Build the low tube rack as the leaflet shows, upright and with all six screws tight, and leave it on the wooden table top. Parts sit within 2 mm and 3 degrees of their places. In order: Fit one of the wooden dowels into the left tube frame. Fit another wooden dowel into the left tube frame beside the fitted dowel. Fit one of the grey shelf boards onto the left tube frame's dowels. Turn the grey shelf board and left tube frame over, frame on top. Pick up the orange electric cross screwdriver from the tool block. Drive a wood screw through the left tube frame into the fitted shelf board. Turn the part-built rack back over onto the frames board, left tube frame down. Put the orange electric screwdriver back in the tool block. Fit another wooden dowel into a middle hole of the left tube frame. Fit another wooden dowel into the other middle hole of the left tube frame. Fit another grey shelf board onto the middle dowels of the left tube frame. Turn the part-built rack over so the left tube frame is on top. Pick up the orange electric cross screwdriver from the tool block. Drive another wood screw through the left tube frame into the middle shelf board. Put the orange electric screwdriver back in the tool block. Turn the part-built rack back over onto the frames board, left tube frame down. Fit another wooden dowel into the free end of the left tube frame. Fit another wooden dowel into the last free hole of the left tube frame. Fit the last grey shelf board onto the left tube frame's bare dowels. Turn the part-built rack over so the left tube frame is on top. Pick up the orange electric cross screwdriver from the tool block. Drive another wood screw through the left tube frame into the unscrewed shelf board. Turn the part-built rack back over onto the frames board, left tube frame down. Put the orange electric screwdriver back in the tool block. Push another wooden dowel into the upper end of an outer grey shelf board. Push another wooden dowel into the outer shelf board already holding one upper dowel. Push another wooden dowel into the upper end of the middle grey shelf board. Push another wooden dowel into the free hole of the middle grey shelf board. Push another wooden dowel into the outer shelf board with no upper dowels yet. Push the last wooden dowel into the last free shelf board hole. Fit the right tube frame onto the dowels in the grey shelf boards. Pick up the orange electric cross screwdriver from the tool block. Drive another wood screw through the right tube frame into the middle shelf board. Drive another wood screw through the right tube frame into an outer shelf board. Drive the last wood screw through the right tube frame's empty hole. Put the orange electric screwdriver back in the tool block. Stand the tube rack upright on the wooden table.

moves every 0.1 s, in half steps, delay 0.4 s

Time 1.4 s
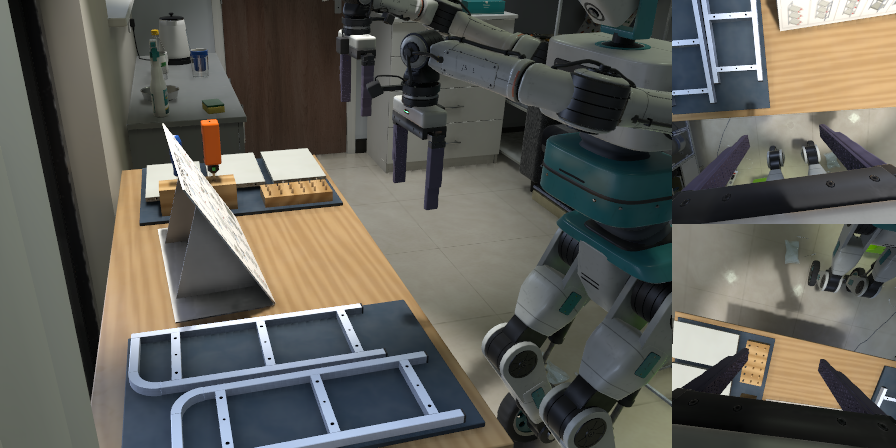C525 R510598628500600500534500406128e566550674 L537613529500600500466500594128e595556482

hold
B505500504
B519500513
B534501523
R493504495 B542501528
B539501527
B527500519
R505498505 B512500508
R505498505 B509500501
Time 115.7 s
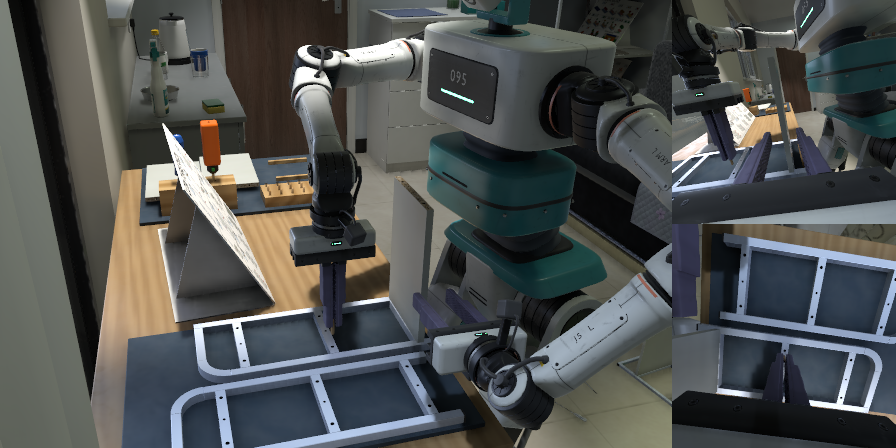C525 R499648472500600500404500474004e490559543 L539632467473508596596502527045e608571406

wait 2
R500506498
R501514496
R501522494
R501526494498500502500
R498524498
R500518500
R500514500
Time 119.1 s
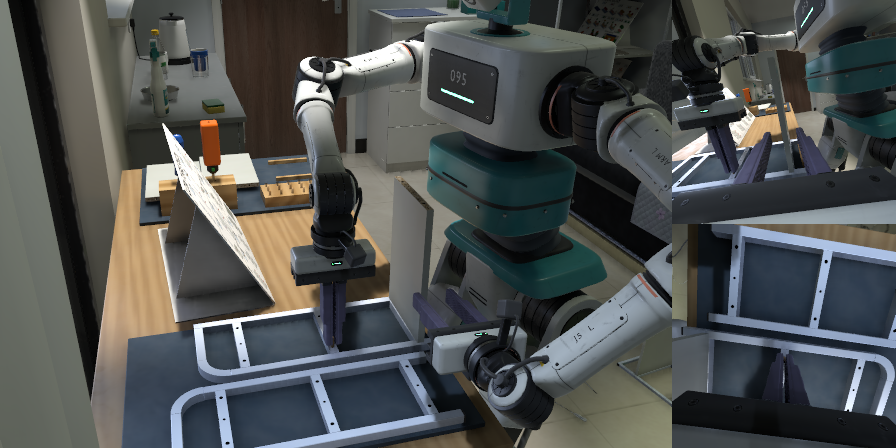C525 R499657471500600500404500474005e491564541 L539632467473508596596502527045e608571406

R498494500
R497476504
R497462516
R493460539
R486464566
R478472594
R477480612500498498500
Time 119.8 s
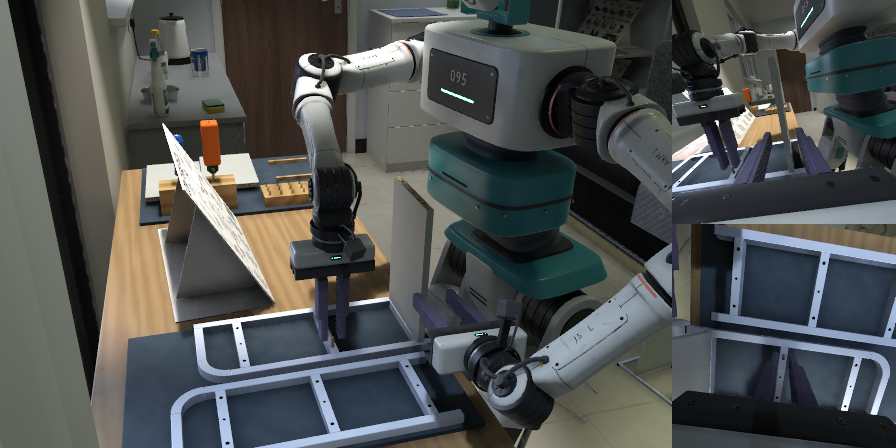C525 R499653471499600500404499474018e490563542 L539632467473508596596502527045e608571406

R478484618
R479486620
R481488621
R483492623e487476614
R485494623
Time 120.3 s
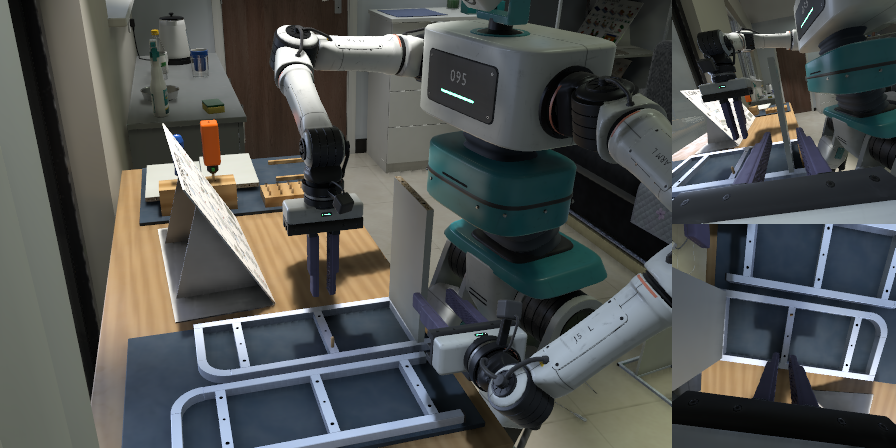C525 R494645494499600499404499473018e479553561 L539632467473508596596502527045e608571406

R487496624
R489500624502498498500
R491500622
R491502622e540504623
R493506625
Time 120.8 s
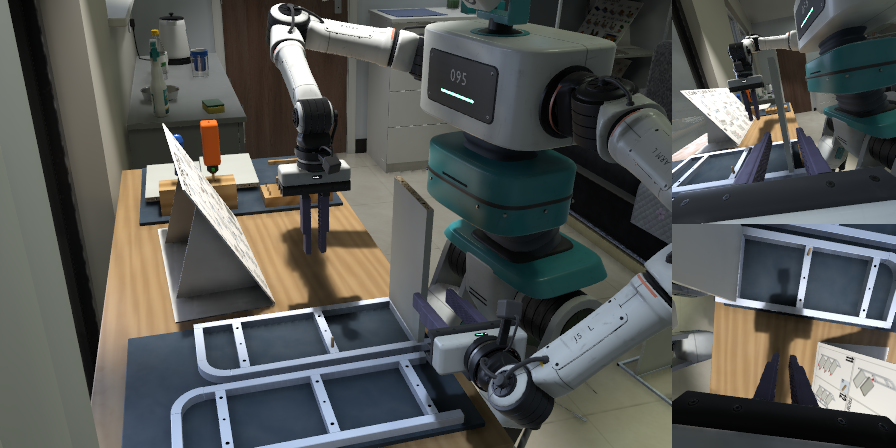C525 R489642528500600498404499473018e473547593 L539632467473508596596502527045e608571406

R495506623e569538629
R495506623e588552628
R497508624e605556622
R497508624
R496510628
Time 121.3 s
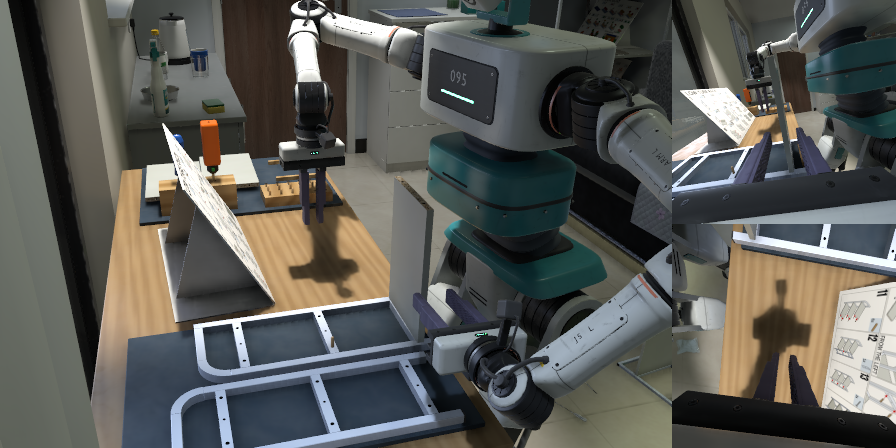C525 R487642561500600498404500472018e483548629 L539632467473508596596502527045e608571406

R497508626
R497508626504502501500
R497508626e622534531
R494506627e609532516
R491504624502502498500e592522509
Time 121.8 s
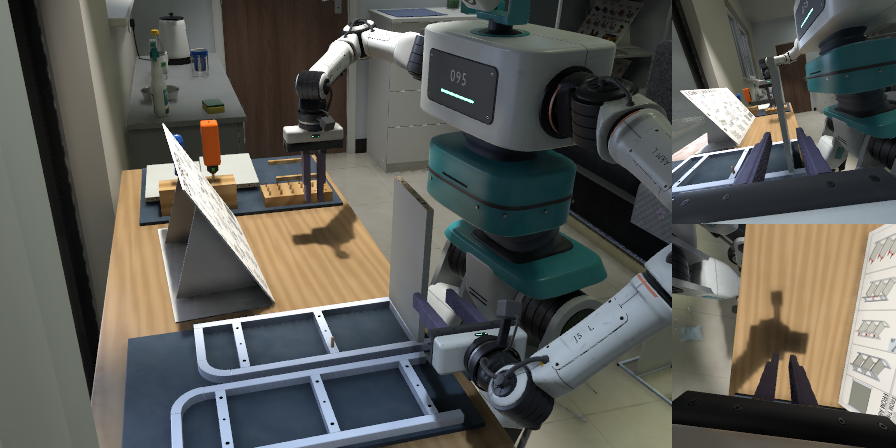C525 R486644595500600498404500472018e514563661 L539632467473508596596502527045e608571406

R492502621e571510503
R494502609e549508499
R495502582504502501500
R494500554
R497500526
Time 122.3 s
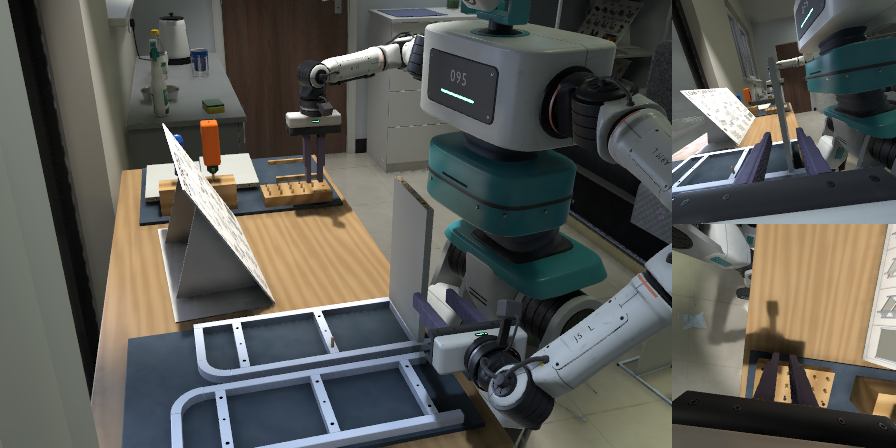C525 R484645628500600498404499474018e546572669 L539632467473508596596502527045e608571406

R499500508
hold
hold
hold
hold
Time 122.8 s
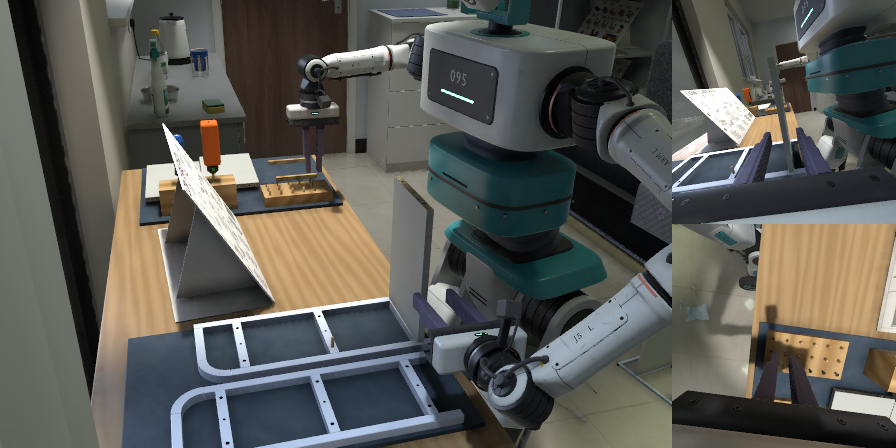C525 R483645644500600499403500474018e554573669 L539632467473508596596502527045e608571406

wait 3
R498508500
R496518499500498500500
R496526501
R498530502
R498528500
R500522500e496504499
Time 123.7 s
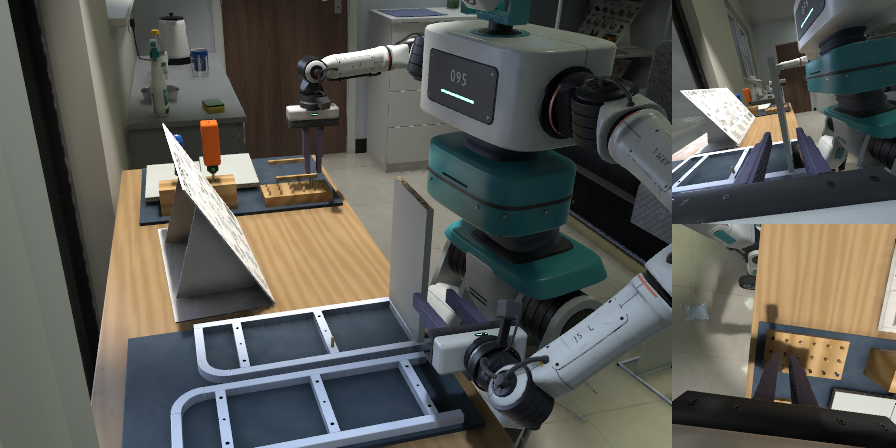C525 R483646644500600500403500474018e554573669 L539632467473508596596502527045e608571406

R500516500e498504500
R500512500e498502500
Re498500500
hold
hold
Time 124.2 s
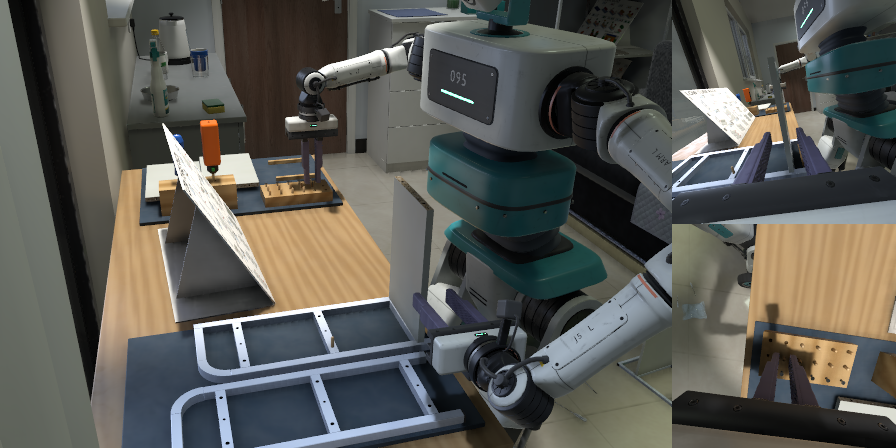C525 R482654644500600500404500474018e552573669 L539632467473508596596502527045e608571406

R500500500500500500482
hold
hold
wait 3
R500496500
R500490500
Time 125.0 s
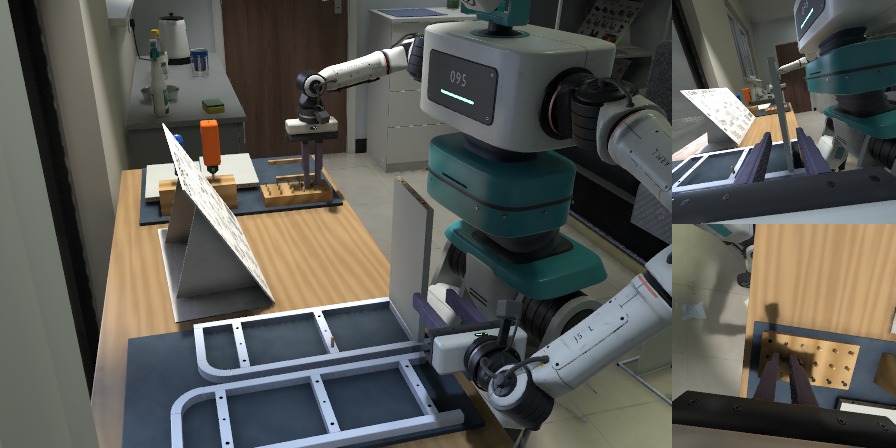C525 R482655644500600500404500474008e552573669 L539632467473508596596502527045e608571406

R500480500
R500470500
R499462496e502504498
R496458489e494504499
R487458469e479496502
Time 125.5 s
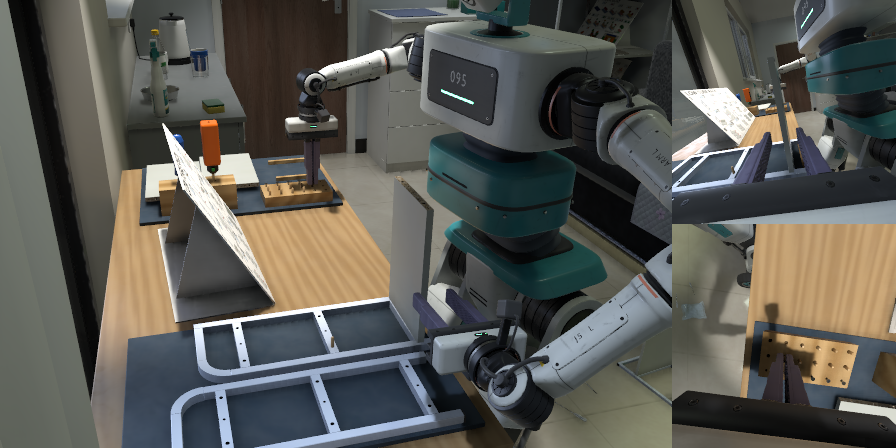C525 R482653644500600500404500474004e552573669 L539632467473508596596502527045e608571406

R480460441e455492502
R473462418e431486499
R468464400e412480494
R468468390e399478485
R470470387
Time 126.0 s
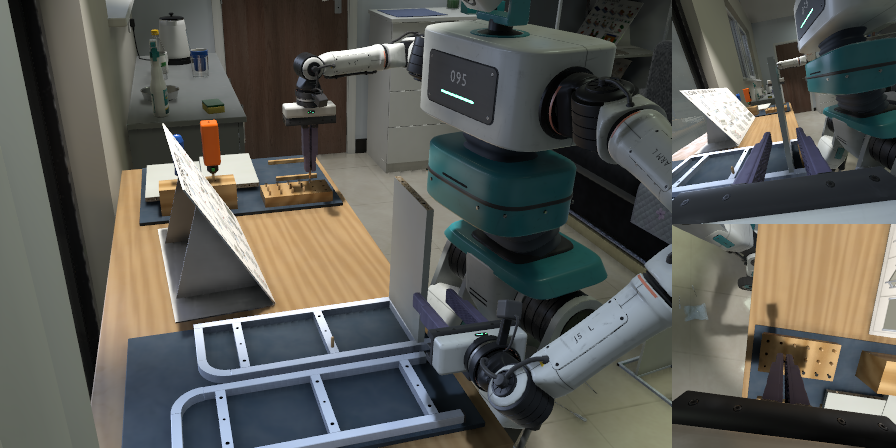C525 R480642639500600500403500474004e551572669 L539632467473508596596502527045e608571406

R475474385
R479478384
R483480383
R485484383
R490488382498500500500e407458423
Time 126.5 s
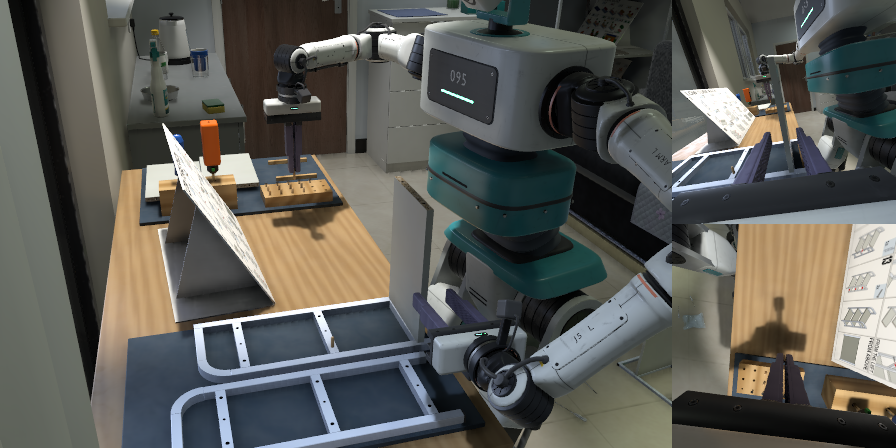C525 R472633610500600501404500474004e526566666 L539632467473508596596502527045e608571406

R494492381
R498494380
R504500379
R508504379
R514510383
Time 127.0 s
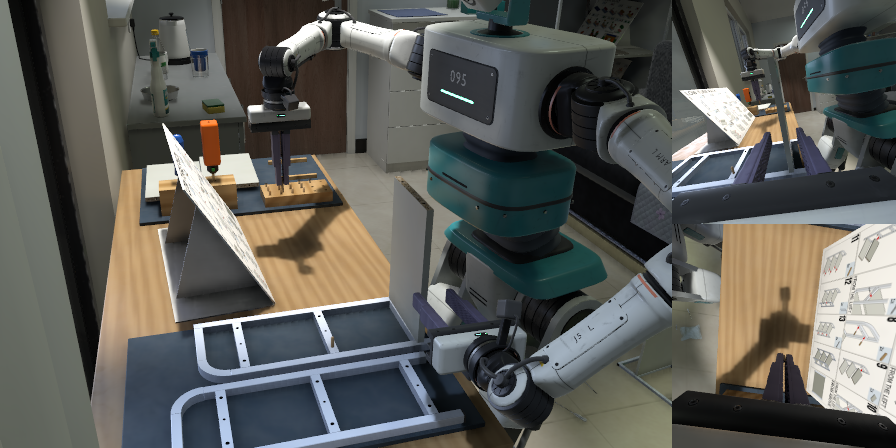C525 R468628577500600501404501474004e497555649 L539632467473509596596502527045e608571406

R520514384e459490393
R524520384
R529524387
R535530391
R538534393
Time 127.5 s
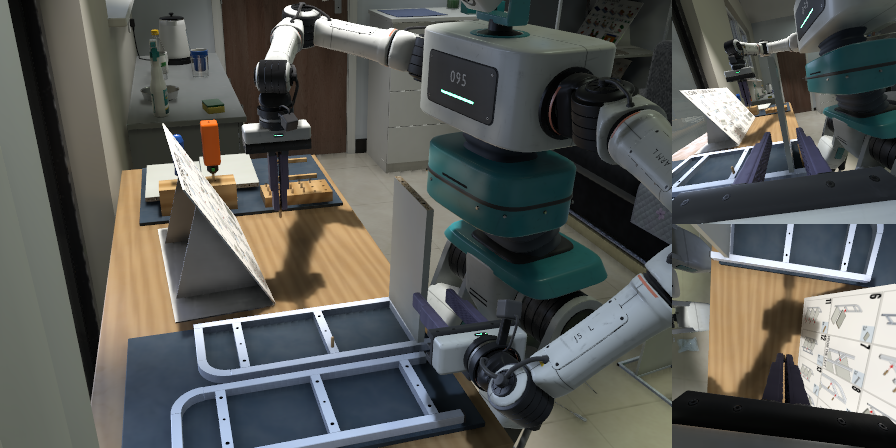C525 R471630544501600501403501474004e478549620 L539632467473509596596502527045e608571406

R544540396
R549542403e511520400
R551544412498498502500
R543538431
R529528453
